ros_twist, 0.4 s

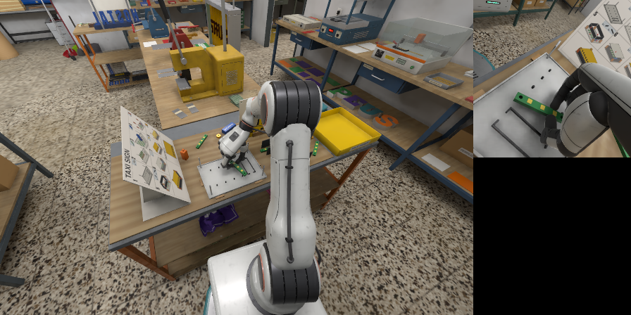R 551 -16 27, -1 0 -100, -33 95 0, 3, tips 25 49 154, 26 83 156, 9 64 89, -15 61 79, -31 59 72. Base. Head -17 48. Camera 17 134 712, 63 -19 -75, -29 -96 0

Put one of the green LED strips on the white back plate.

twist: {linear: {x: 0.014, y: -0.023, z: -0.001}, angular: {x: 0.02, y: 0.10, z: -0.62}}
gripper: {position: 0.000}
thumb: {thumb_x: 0.000, thumb_y: 0.000, thumb_z: 0.000}
index: {index_x: 0.000, index_y: 0.000, index_z: 0.000}
middle: {middle_x: 0.000, middle_y: 0.000, middle_z: 0.000}
ring: {ring_x: 0.000, ring_y: 0.000, ring_z: 0.000}
little: {little_x: 0.000, little_y: 0.000, little_z: 0.000}
cmd_vel: {linear: {x: 0.000, y: 0.000}, angular: {z: 0.000}}
head: {pan: 0.00, tilt: 0.00}
